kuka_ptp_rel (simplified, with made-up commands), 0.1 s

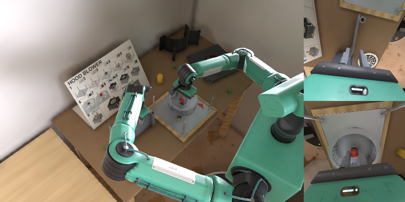R joints 58 43 -61 117 -109 104 163, 501 -187 99, 0 1 -100, 99 -12 0, 25. L joints 108 21 -117 92 108 -70 -37, 607 65 154, -1 -1 -100, -98 19 1, 30. Torso joints 616. Base. Camera 171 607 1277, 32 -48 -81, -84 -55 0

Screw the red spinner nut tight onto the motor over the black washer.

R: GRIP(39.6)
